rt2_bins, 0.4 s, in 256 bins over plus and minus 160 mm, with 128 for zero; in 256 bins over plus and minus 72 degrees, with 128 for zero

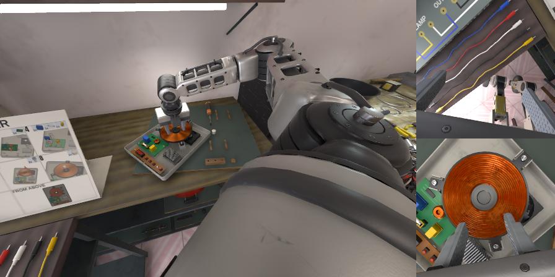R 465 -326 904, 24 -14 -96, -48 -87 1, 52. L 403 295 1081, 0 0 -100, 0 -100 0, 110. Base. Head -52 45. Camera 90 -64 1285, 44 -56 -71, -79 -62 0

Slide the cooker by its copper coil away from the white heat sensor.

0 150 119 129 118 112 82 104 128 128 128 128 128 128 0 128 128 128 128 128
